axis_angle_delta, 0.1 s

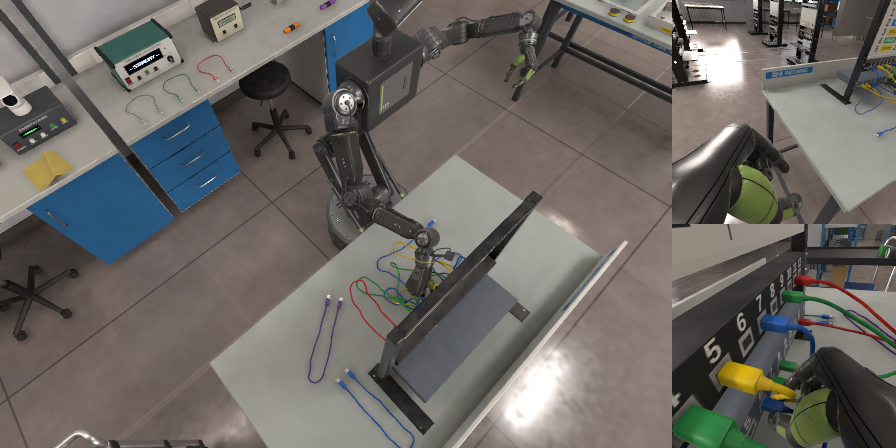R 677 -418 101, 63 -1 -78, 0 -100 1, 2, tips 16 34 124, 16 59 125, 7 43 68, -10 42 60, -21 39 54. L 332 422 284, -11 -63 -77, -99 17 1, 14, tips 15 -26 124, 15 -67 126, 7 -44 74, -10 -40 66, -21 -39 60. Base. Camera 797 -855 1322, -40 30 -87, 68 74 -6

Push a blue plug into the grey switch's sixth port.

right position: 0.1 0.0 -0.1; rotation: 0.13 0.50 0.85 0.1; gripper: 0.9; thumb: -0.1 -0.5 0.1; index: -0.1 0.5 0.1; middle: 0.0 0.1 0.4; ring: 0.0 -0.1 0.3; little: 0.0 0.0 0.4
left position: 0.0 0.0 0.0; rotation: 0.84 -0.53 -0.12 0.1; gripper: 1.4; thumb: 0.0 0.0 0.0; index: 0.0 0.0 0.0; middle: 0.0 0.0 0.0; ring: 0.0 0.0 0.0; little: 0.0 0.0 0.0
